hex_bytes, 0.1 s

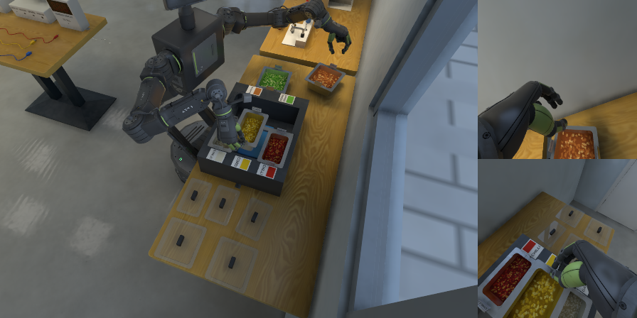R 5 826 614, 43 86 26, -14 35 -93, 0, tips 17 42 124, 21 54 121, 4 54 118, -10 40 66, -22 39 60. L 456 805 1115, 22 96 -18, -95 25 18, 30, tips 15 -24 125, 24 -69 126, 6 -69 125, -10 -40 66, -22 -39 60. Base. Camera 1065, -1 84 54, 100 1 0

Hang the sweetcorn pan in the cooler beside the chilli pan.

7F182C8788128287F7FFC800800800800800800800800800800800800800800800800800800800800800AFC800800800800800800800800800800800800800800800800800800
